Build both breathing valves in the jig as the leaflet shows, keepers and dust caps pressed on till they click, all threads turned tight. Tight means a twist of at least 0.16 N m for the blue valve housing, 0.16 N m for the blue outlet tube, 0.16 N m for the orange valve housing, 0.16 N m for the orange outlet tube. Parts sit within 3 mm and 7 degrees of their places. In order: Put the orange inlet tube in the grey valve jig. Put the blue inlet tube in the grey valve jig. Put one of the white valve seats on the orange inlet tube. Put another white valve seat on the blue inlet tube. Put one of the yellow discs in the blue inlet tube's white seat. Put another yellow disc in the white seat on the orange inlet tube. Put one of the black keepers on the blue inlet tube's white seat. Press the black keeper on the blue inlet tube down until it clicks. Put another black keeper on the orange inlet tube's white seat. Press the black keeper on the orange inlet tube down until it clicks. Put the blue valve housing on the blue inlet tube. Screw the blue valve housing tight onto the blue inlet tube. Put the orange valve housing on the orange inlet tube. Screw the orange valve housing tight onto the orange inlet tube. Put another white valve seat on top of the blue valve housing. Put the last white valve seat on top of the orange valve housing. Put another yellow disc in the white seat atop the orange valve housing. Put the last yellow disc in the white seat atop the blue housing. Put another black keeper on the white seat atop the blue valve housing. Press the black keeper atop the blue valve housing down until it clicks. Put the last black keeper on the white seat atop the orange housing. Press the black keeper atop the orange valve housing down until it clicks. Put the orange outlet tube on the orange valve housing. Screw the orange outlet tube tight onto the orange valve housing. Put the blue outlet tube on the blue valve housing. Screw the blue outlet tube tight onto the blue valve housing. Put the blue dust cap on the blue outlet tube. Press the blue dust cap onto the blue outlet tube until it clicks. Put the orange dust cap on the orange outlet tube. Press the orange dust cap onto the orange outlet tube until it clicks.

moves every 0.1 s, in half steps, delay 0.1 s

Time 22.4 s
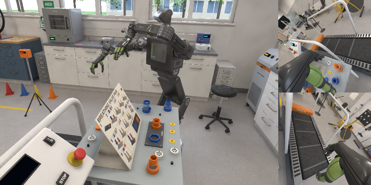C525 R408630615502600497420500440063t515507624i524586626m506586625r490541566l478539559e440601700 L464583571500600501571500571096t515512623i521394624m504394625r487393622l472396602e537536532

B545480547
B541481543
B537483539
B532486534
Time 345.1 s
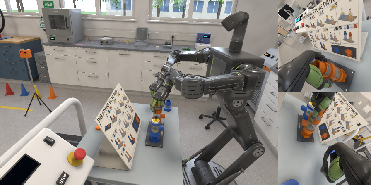C525 R533648535500600500428500431000t518540604i520553606m507546560r490544554l477543549e578591622 L529637487500600500570500572058t515490625i524417625m506417625r490460566l478461559e557578431

Rt500501499i500499499m500498505r500499504l501498504 Lt500495500i500505500m500505500
Rt502513491i503487491m500498506r500498505 Le498486501
Rt504523483i505479483m500500503r500499503 L503500497i500505500m500505500
Rt504521484i505481484m500501499r500500499l500501499 Lt500498500i500501500m500501500r500500499
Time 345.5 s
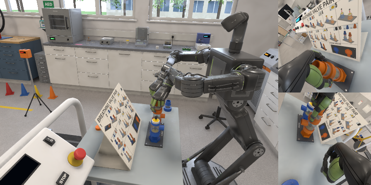C525 R533648535500600500428500431000t518541603i519552605m507544566r490542559l478541553e578592622 L529637487500600500570500572053t515488625i524420625m506420625r490460567l478461559e557577431

Rt503517488i504485488m500500497 L502498499502520499500t500490499i500504500m500504499r500500498l501500499
Rt502513492i503488492m500500497r500501498l500501498 L500500497502564499500t501482497i499508499m500507498r500500497l501500497e515480452
Rt502508495i503492495m500500497r500501498l500501498 L500500497502596499500t501479497i499510499m500509498r500500497
Rt501503497i502496497m500501497r500501498 L502500496503606500500t501479497i499511499m500511498r500500497e539478409
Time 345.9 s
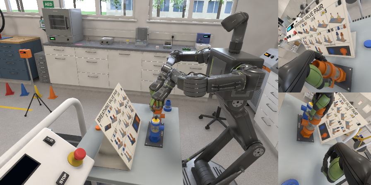C525 R533648535500600500428500431000t517542603i519552606m507545562r490543556l478542550e578591622 L528637488501600500596499528050t516486624i524421625m506421625r490460563l479461557e560573422

Rt500499500i501500500r500501498l500501498 L502500496503608500500i499512499r500500497l500500498
Rt500495502i500504502m500501499r499501498 L502500499502610499500r500500497l501500498e548484420
Ri499504502m500500503r500500501l501499501 L500500500500602500500t500479496r500500497l501499498
Rt500500499i500499499m500499505r500498504l501498504 L499502498502588499500i499511498r500500497l500499498
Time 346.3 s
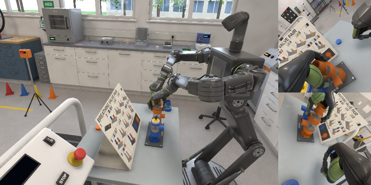C525 R533648535500600500428500431000t517538605i520555607m507545562r490544555l478542550e578591622 L528637488500600499588499453050t516487624i524422626m506421625r490460560l479460554e570569405

Rt502514491i503487491m500499506 L500500497502578499500
Rt504524483i505479483m500499503 L500500497502570499500r500499498l500500498
Ri505481484m500500499r500501499l500501499 L499500498502564499500
Rt503517488i504485489m500500497r500501497 L499500498502562499500
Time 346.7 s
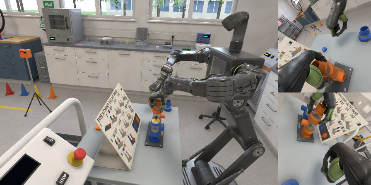C525 R533648535500600500428500431000t518542603i520552605m507544565r490542558l478541553e578591622 L528637487500600499558499418050t516487624i524422625m506422625r490459558l479460552e573567402

Rt502513492i503488492l500501498 L499500498502560499500i499510499r500499499l500499499
Rt502508495i503492495m500500497r500501498l500501498 L500500500500566500500e489562506
Rt501504497i502496497r500501498l500501498 L501500502500576500500e489586514
Rt501499500i501500500m500501497r499501498l500501498 L503500500502584499500r499499499l500499499e479586535
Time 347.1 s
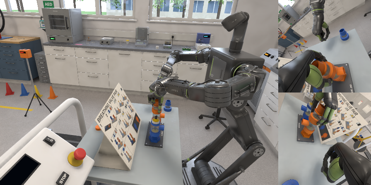C525 R533648535500600500428500431000t517542603i519552605m507544562r490544555l478542550e578591622 L528637488500600499511499401050t516486624i524421625m506421625r490459557l478459551e571578403

Rt500495502i500504502m500501499r499501498 L500502500502594499500
Rm500501502r500499502l501499502 L500502500500604500500
Rm500499505r500498504l501498504 L501500502500610500500
Rt502511494i502490494m500499506r500498505l501498504 L503500500500600500500t499485498i499508499m500507499e455498594
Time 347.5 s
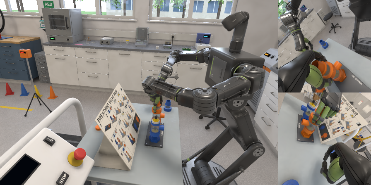C525 R533648535500600500428500431000t517537605i520556607m507545563r490543556l478542551e578591622 L528637488500600501440501420050t516486624i524421625m506421625r490458556l478458551e563586418

Rt504522485i505480485m500499503 L503500500498560501500t500496500i500502500m500502500
Rt504525481i506479482m499500500r500501500l501500500 Lt500501500i500499500m500499500
Rt504522484i505481485m500500497r500501497l500501498 Lt500503500i500496500m500497500
Rt503517488i504486490 Lt500505500i500495500m500495500r500500501l500500501
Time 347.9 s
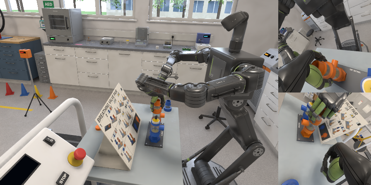C525 R533648535500600500428500431000t518541604i519552605m506544565r490543558l478541552e578591622 L528637488500600500421500439054t516488624i524419625m506419625r490458556l478458551e560585425

Rt502513491i503489493m500500497r500501498l500501498 Lt499506500i500493500m500493500r500502503l500501501
Rt501508494i502493496m500501497r500501498l500501498 Lt499504500i500496500m500495500r500502506l501502505
Rt500504496i501497498r500501498 Lt499501500m500498500r500501504l500501503
Rt500499499i501502501m500501497r500501498l500501498 L502496499r500500503l501502505
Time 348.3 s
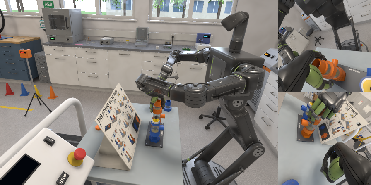C525 R533648535500600500428500431000t518541604i519552605m507545561r490544555l478542550e578591622 L528637488500600500421500439065t515493624i524413625m506413625r490460561l478460554e560585425

Rt500496501i500504502m500501500l501500500 Lr500500502l501501504
Rm500500503r500499502l501499502 L503498497500490500500l501501504
Rt500504498i500496498m500499506r500498504l501498504 L503498497500450500500r500500502
Rt502516490i503485490m500499505r500498504l501498504 L502500496500412500500r500500502e536502421
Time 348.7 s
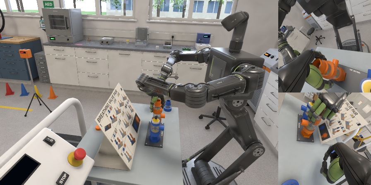C525 R533648535500600500428500431000t518539604i520554607m507545563r490543556l478542551e578591622 L527637488500600500432500427065t515493624i524413625m506414625r490460564l479461559e561586421

Rt504525482i505478482l501499502 L503498495500394500500r500500502l500500501
Rt504522484i505481484m500501498r500501498l500501499 L503496495501394502500r500500502
Rt503517489i504485489m500500497l500501498 L503496497501404502500e539472437
Rt502512492i503488492m500500497 L503498500501414502500
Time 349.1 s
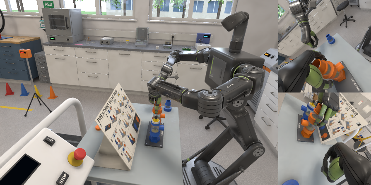C525 R533648535500600500428500431000t518542604i519552606m507545564r490543557l478541552e578591622 L527637487500600500502500400064t515493624i524413625m506414625r490460566l478461560e571582404

Rt501507495i502492495m500501497r500501498l500501498 L503498500500422500500e518460472
Rt501503497i502496497m500501497r499501498 L503498500500428500500
Rt500498500i500501500r499501498l500501498 L502496499500432500500e505468491
Rt500496501i500503501m499500500l500500499 L504498499500432500500
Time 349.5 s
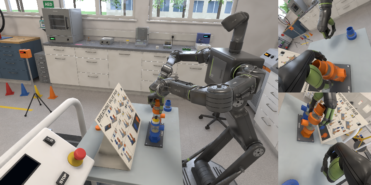C525 R533648535500600500428500431000t518541603i521552606m507546560r490544554l478543549e578591622 L528637487500600500554499416064t515493624i524413625m506414625r490460566l479461560e574574400

Ri499503502m500499503r500499502l501499502 L504498499500428500500
Rt501503498i501497498m500499506r500498504l501498504 L504500499500424500500
Rt502515490i503486490m500499505r500498504 L503498500498418501500
Rt504524482i505478481m500500502r500500502 L503496500498404501500e462512552
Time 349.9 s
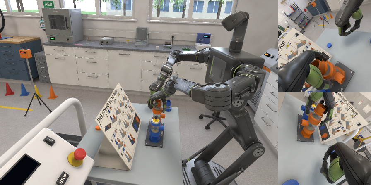C525 R533648535500600500428500431000t518541603i520552605m506545565r490542558l478541552e578591622 L528637487501600500591499458064t515493624i524413625m506414625r490460566l479461560e571576403

Rt504521484i505481484m500500498r500501499l500501499 L503496500500394503500
Rt503517488i504484488r500501497l500501498 L501498502500392503500e450516587
Rt503513491i504488491m500500497 L503498500498392501500t500498500i499501500m500501500
Rt502509494i503491494m500501497r500501498l500501498 L504498499497390500500t500492500i499504500m500504499r500500499l500500499e457496599
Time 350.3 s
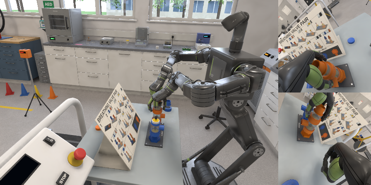C525 R533648535500600500428500431000t517542603i519552605m507545563r490543556l478542551e578591622 L528637487500600501593500536064t515493624i524414625m506414625r490460566l479461560e561580420

Rt501504497i502495497r500501498l500501498 L504498499497406500500t500498500i500501500m500501500r501500500l501500500e467468586
Rt501499500i501500500m500501497r500501498 L502496499497450500500t500491500i500505500m500505500r500500498l501500499
Rt500495502i500504502r500501498l500501499 L503496497499484498500t500502500i500501500m500501500r500500501l500500501
Rm500499502r500500501l501499502 Lt500502500
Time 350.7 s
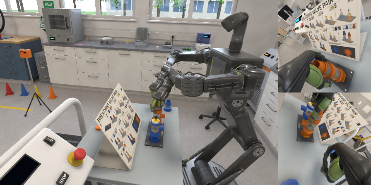C525 R533648535500600500428500431000t518540604i521553606m507546559r490544554l477543549e578591622 L529637488500600500570500572054t515487625i524418625m506418625r490460565l479461559e557576431

Rt500499500i499500500m500499506r500499504l501498504 Lt500504500m500499500r500500501
Rt502513492i503488492m500499506r500498505 Lt500502500
Rt504523483i505479483r500499503 Lt500497500i500503500m500503500
Rt504522484i506480484m500500499r500500499l501501499 Lt500495500i500505500m500505500e500494500
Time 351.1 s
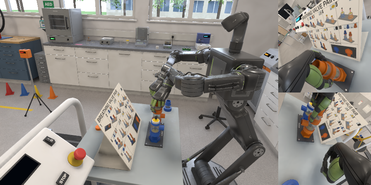C525 R533648535500600500428500431000t518541603i519552605m507544565r490542558l478541553e578591622 L529637487500600500569500572056t515489625i523418625m506418625r490460566l478461560e557576431

Rt503517488i504484488m500500497 L502500499m500505500e498484501
Rt502513491i503488491r500501498l500501498 L500500497501502502500t500501500i500499500m500501500e500482503
Rt502509494i503492494m500501497r500501498l500501498 L500500497500504500500t500493500i500502500m500502500r500500499l501500499e500484500
Rt501504497i502496497m500501497r500501498 L502498499500536500500t501485498i500506499m500506499r500500497l501500497e507480477
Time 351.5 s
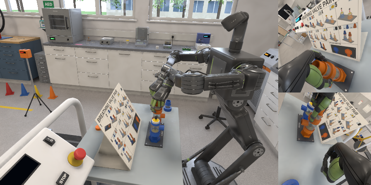C525 R533648535500600500428500431000t518542603i519552606m507545562r490543556l478542551e578591622 L528637487500600500571500571054t515488625i524419626m506420625r490460566l479461560e557573431

Rt500500499i501500500r499501498l500501498 L502500499502580499500t502478497i499510499m500509498
Rt499496502i500504502m500501498r499501498 L502500496502604499500t501480497i499510499m500510498r500500497l501500497
Rt499496502m500500502r500500501l500499501 L502498496502608499500t501479497i499512499m500512498r500500497l501500497
Rt500499500i500501500m500499505r500498503l501498504 L500500497502608499500r500500497
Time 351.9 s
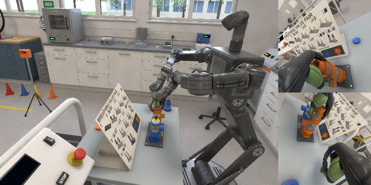C525 R533648535500600500428500431000t517539604i520555607m507546560r490544554l478543549e578591622 L528637487501600500600499509051t516486625i524420625m506421625r490460562l479461556e563569415

Rt502512492i502488492m500498506r500498505 L499500498503608500500m500511498r500500497l500500498
Rt504522484i505479483r500499503 L500500497503598500500t500478496m500510498r500500497l500500498e539486447
Rt504522484i505480484m500500499r500501499l500500499 L500500497502582499500
Rt503517488i504484488m500500497l500501498 L500500500502574499500i499510499r500499498l500499498
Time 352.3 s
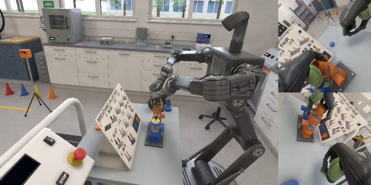C525 R533648535500600500428500431000t518541603i519552605m507544565r490542558l478541553e578591622 L528637487500600499581500441050t516486625i524421626m506421625r490460559l479461554e572566403

Rt502513491i503488491r500501498 L499500498502566499500
Rt502509494i503492494m500501497r500501498l500501498 L497500497502560499500
Rt501504497i502496497m500501497r500501498l500501498 L499500498500556500500r499499499l500499499
Rt500500499i501500500r500501498 L500500500500558500500e494552499
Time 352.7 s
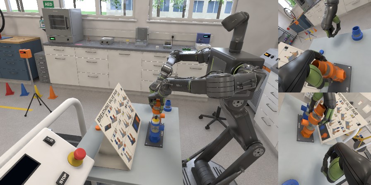C525 R533648535500600500428500431000t518542603i519552605m507545561r490544555l478542550e578591622 L527637487500600500545500411050t516486625i524421626m506421625r490459558l479460552e572565402

Rt500496502i500504502m500501499r500501498l500501499e499500498 L501500502500568500500e493584504
Rm500500503r500499501l501499501 L503500500500578500500r500499499l500499499e485594520
Rt500499500i499500500m500499505r500498503l501498503 L503500500500586500500
Rt502512492i503488492m500499506r500498504l501498504 L502500499500596500500
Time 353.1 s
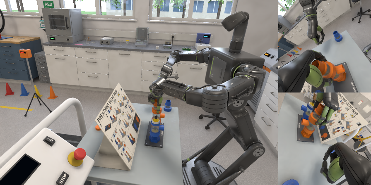C525 R533648535500600500428500431000t518538604i519555607m507545563r490543556l478542550e578591622 L527637488500600500491500400050t516486625i524421626m506421625r490458556l478458551e569582406

Rt504522484i505479483m500499503 L501500502500606500500
Rt504522484i505481484m500500499r500501500l500501500 L501500502499610498500
Rt503518488i504484488m500500497r500501497l500501498 L503500500497592500500t499487498i499507499m500506498r500499500e460494587
Rt502513491i503488491 L502498499498550501500t500498500i500501500m500501500r500499500
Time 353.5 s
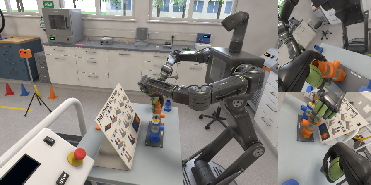C525 R533648535500600500428500431000t518542603i519552606m507544563r490543556l478542551e578591622 L528637488500600501423501437051t516486625i524420626m506421625r490458556l478458551e560584423

Rt502509494i503491494m500500497r499501498l500501498 L500498497498516501500t500502500i500498500m500498500r500501500
Rt501504497i502495497r499501498l500501498 Lt500504500i500496500m500496500r500501500
Rt500499500i501500500m500501497r500501498 Lt499507500i500493500m500493500r500501501l500501501
Rt499495502i500504502r500501498l500501499 Lr500502503
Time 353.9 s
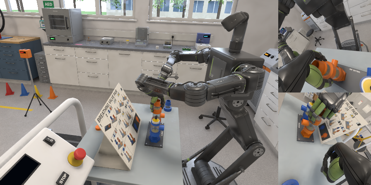C525 R533648535500600500428500431000t518541603i521552606m507545561r490544554l478543549e578591622 L527638488500600500421500439059t516490625i524416626m506416625r490459556l478458551e560584425

Rm500501502r500499501l501499502 Lt499503500m500497500r500501506l501502505
Rt500499500i499500500m500499505r500498504l501498504 Li499500500l501501504
Rt502513492i502488492m500499506r500498505l501498504 L504498499t500499500i500501500r500500503
Rt504523483i505479483r500499503 Li500501500r500500502l501501503
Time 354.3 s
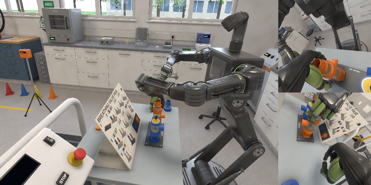C525 R533648535500600500428500431000t518540603i519552606m507544564r490542558l478541552e578591622 L527638488500600500421500439065t515493625i524413626m506413625r490460562l479460555e560584425

Rt504522483i505481483m500500499r500501499l500501499 L503498497500484500500r500500502
Rt503518488i504484488m500500497 L502498496500442500500r500500502l500501503
Rt502513491i503488491r500501497l500501498 L502498496498406501500r500500502
Rt502509494i503492494m500500497l500501498 L503498495500392503500r500500502e547490410
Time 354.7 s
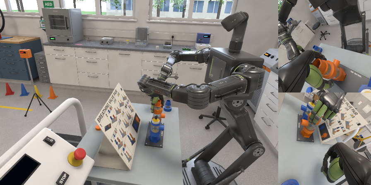C525 R533648535500600500428500431000t518542603i519552606m507544563r490543557l478542551e578591622 L527638488500600499450499413065t515493625i524413626m506413625r490460565l479461559e564584415

Rt501504497i502496497m500501497r500501498 L503498497501396502500
Rt500499500i501500500r500501498l500501498 L502496499503408500500e537468441
Rt500495502i500504502m500501499 L502498499501418502500
Rm500500502r500500501l501499501 L502498499500424500500
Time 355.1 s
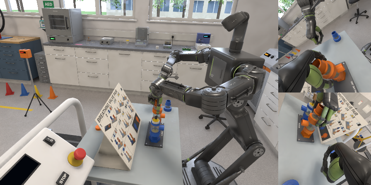C525 R533648535500600500428500431000t518540604i520553606m507545560r490544554l477543549e578591622 L527638487500600499518499402065t515493625i524413626m506413625r490460566l479461559e572578402

Rt500497501i499502501m500499505r500499503l501498503 L504498499500430500500e510464487
Rt501510494i501491494m500499506r500498505l501498504 L504496499500434500500e505460493
Rt503521486i504481486 L504496499500434500500
Rt504525482i505478482m499500500r500500501l501500501 L506500501500432500500
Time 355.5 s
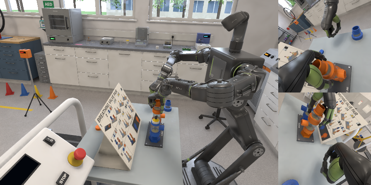C525 R533648535500600500428500431000t518541603i520552605m507544566r490542559l478541553e578591622 L528637487501600499564499423065t515493625i524413626m506413625r490460566l479461559e573571400

Rt504520486i505482486m500500497r500501497l500501498 L503500500501428502500
Rt503516489i504485489r500501497 L502498499500420503500e477516529
Rt502512492i503488492m500500497 L502496499498406501500
Rt501507495i502492495m500501497r499501498l500501498 L503496500500396500500e455516568
